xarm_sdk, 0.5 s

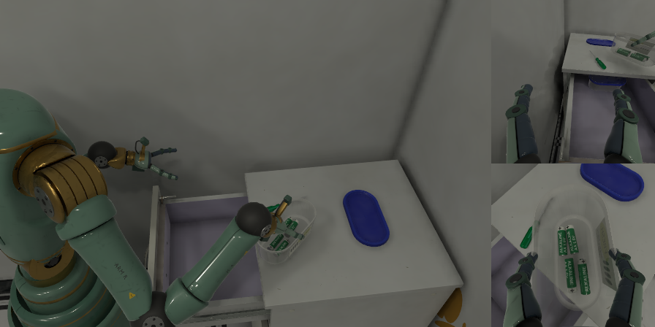R 381 -409 734, 64 -1 -77, -2 -100 0, 78, tips 0 -45 97, 0 44 96. L 349 -83 749, 71 -64 -31, -67 -74 0, 83, tips 0 50 96, 0 -49 97. Camera -87 -693 1481, 53 46 -71, 64 -77 -1
right.set_servo_cartesian([380.9, -408.7, 733.6, -179.8, -39.6, -1.4])
right.set_gripper_position(794)
right.move_thumb(0.0, -45.1, 97.1)
right.move_index(0.0, 43.5, 96.3)
left.set_servo_cartesian([349.0, -83.1, 749.2, 179.5, -71.9, -41.4])
left.set_gripper_position(850)
left.move_thumb(0.0, 49.6, 96.4)
left.move_index(0.0, -49.3, 96.7)

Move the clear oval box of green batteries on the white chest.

right.set_servo_cartesian([471.0, -331.4, 733.4, -180.2, -39.7, -24.0])
right.set_gripper_position(641)
right.move_thumb(0.0, -13.3, 98.5)
right.move_index(0.0, -3.6, 87.5)
left.set_servo_cartesian([349.0, -83.2, 749.1, 179.4, -71.9, -41.4])
